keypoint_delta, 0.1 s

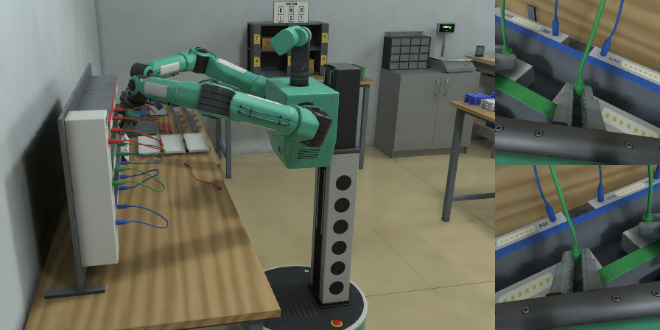R -480 524 1973, -32 85 -41, 20 -36 -91, 12. L -460 525 1858, -46 85 26, 18 38 -91, 12. Base. Camera 822, 0 33 94, 100 0 0

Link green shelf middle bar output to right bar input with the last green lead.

R489503500499493488495501509 L490504496494493509498502488
